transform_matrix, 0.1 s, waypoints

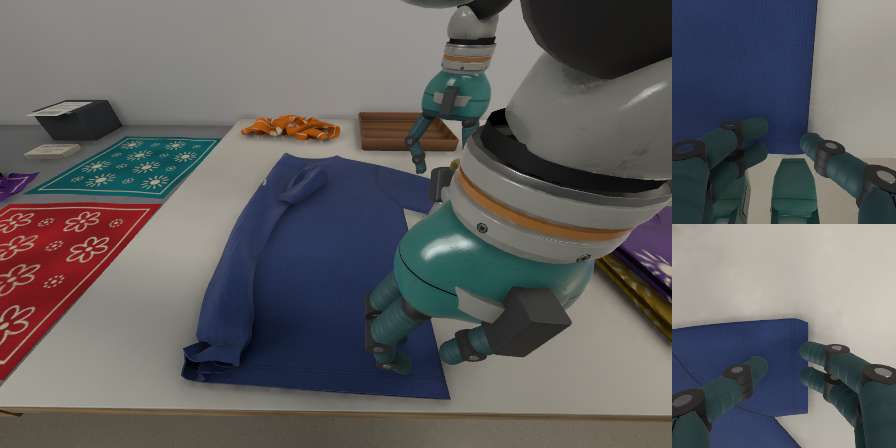R 568 -173 841, -1 -1 -100, -56 -83 1, 25, tips 0 -22 146, 12 21 147, -12 20 147. L 272 -77 836, 0 1 -100, -8 -100 -1, 25, tips 0 22 145, 12 -21 147, -12 -21 147. Base. Head 0 42. Camera 192 0 1049, 74 0 -67, 0 -100 0
right matrix: 0.829 -0.559 -0.013 0.568 -0.559 -0.829 -0.009 -0.173 -0.005 0.015 -1.000 0.841; gripper: 0.025; thumb: 0.000 -0.022 0.146; index: 0.012 0.021 0.147; middle: -0.012 0.020 0.147
left matrix: 0.996 -0.084 0.001 0.272 -0.084 -0.996 0.015 -0.077 0.000 -0.015 -1.000 0.836; gripper: 0.025; thumb: 0.000 0.022 0.145; index: 0.012 -0.021 0.147; middle: -0.012 -0.021 0.147
base: 0.000 0.000 0.000
head: -0.002 0.733

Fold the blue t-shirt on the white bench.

right matrix: 0.829 -0.558 -0.021 0.568 -0.559 -0.829 -0.027 -0.173 -0.003 0.034 -0.999 0.823; gripper: 0.026; thumb: 0.000 -0.023 0.146
left matrix: 0.996 -0.084 0.007 0.272 -0.084 -0.996 0.032 -0.075 0.004 -0.032 -0.999 0.818; gripper: 0.026; thumb: 0.000 0.021 0.145; index: 0.012 -0.020 0.147
head: -0.004 0.734
